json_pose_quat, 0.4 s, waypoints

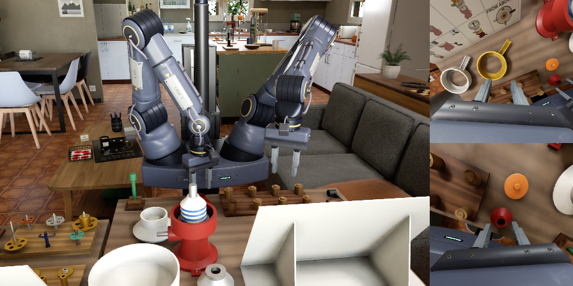R 250 -33 61, -1 0 -100, 45 -89 0, 45. L 442 179 202, 0 0 -100, -50 -86 0, 42. Base. Camera 1280 -121 614, -93 12 -36, 13 99 0
{"right": {"position": [0.250, -0.033, 0.061], "rotation": [0.001, -0.973, -0.232, 0.003], "gripper": 0.045}, "left": {"position": [0.442, 0.179, 0.202], "rotation": [0.000, -0.965, 0.261, 0.001], "gripper": 0.042}, "base": [0.000, 0.000, 0.000]}

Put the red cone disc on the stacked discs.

{"right": {"position": [0.249, -0.032, 0.036]}}
